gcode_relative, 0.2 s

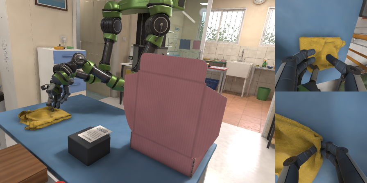R 554 -92 771, 7 2 -100, -78 -62 -6, 3, tips 0 -17 144, 12 2 146, -12 2 147. L 575 18 861, 27 2 -96, 95 16 27, 26, tips 0 21 144, 12 -23 146, -12 -22 145. Base. Camera 880 909 1188, -68 -68 -28, -72 69 8

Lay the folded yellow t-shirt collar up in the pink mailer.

T1 G91 G1 X0.0 Y0.0 Z0.0 A0.0 B0.0 C0.0 S0.0
T2 G91 G1 X-13.5 Y-2.7 Z-7.4 A0.3 B2.4 C-0.4 S34.2
T2 M100 (thumb) 0.0 5.6 1.9
T2 M100 (index) 0.0 -2.9 1.0
T2 M100 (middle) 0.0 -4.1 1.8
